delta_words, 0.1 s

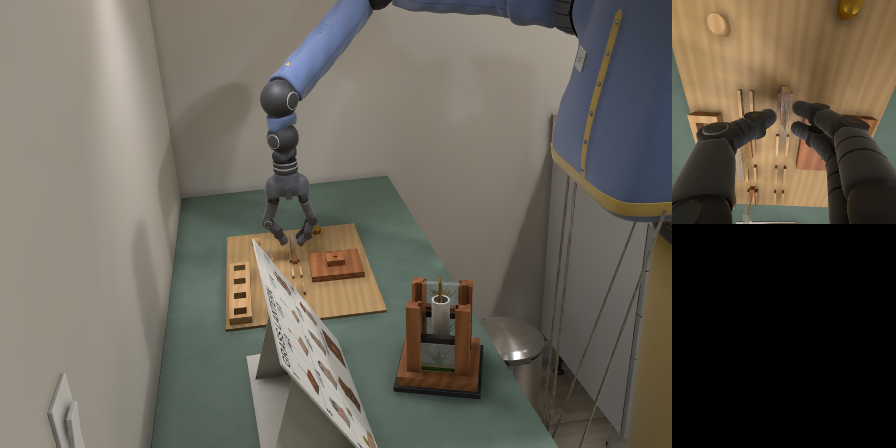R -160 778 1648, 0 100 0, 99 0 13, 20, tips 0 -22 177, 15 20 178, -15 21 178. Base. Camera 850, -2 41 91, 100 6 0

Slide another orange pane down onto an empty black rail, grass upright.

R right 0 tipaway 0 close 2t500502500i500498500m500498500 B500500500
